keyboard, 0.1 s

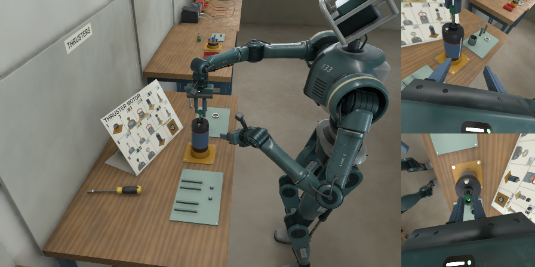R -1 733 1148, 0 100 0, -100 0 8, 20. L 131 775 1031, -37 50 78, 90 1 43, 75. Base. Camera 990, 0 60 80, 100 0 0

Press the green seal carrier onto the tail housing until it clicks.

R> f4 x20
